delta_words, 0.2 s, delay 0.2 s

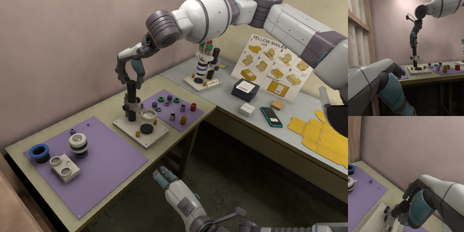R -112 421 664, 2 100 0, -83 2 55, 44, tips 21 26 153, 34 89 154, 9 90 154. L 87 605 341, -5 73 68, 78 46 -43, 119, tips 21 14 152, 30 -130 154, 6 -130 154. Base. Camera 636, 8 65 75, 99 -13 0

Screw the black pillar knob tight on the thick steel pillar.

R away 1 tipnear 1 ccw 36 tipleft 1 close 3t500501500i500500500m500498500 L right 0 tipaway 0t500500500i500500500m500500500 B500500500
